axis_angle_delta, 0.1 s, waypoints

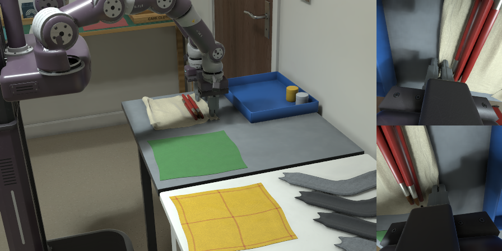R 544 -51 14, 0 4 -100, 100 0 0, 2. L 538 91 14, 1 -3 -100, -100 0 -1, 10. Base. Camera 70 -1647 766, 21 88 -43, 97 -25 -5

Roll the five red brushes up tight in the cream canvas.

right position: 0.0 0.0 -0.1; rotation: 0.44 -0.87 -0.23 0.3; gripper: 0.5
left position: -0.2 0.0 -0.1; rotation: -0.98 0.16 0.15 0.5; gripper: 0.8
base: 0.0 0.0 0.0
